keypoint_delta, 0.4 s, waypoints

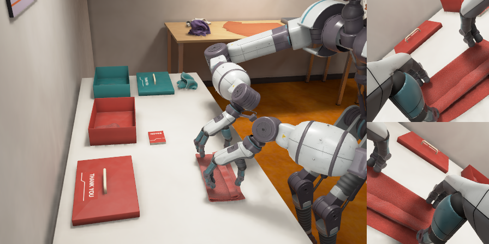R 137 735 1138, 1 100 1, -99 1 -15, 70, tips 22 14 153, 30 106 155, 6 102 155. L 161 736 949, 1 100 0, 100 -1 0, 67, tips 22 -14 153, 30 -101 155, 6 -102 154. Base. Camera 789, 1 47 88, 100 -2 0

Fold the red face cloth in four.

R493502500488500497515501501t500507500i500491500m500492500 L495501500486500500512500500t500494500i500508500m500508500 B500500500
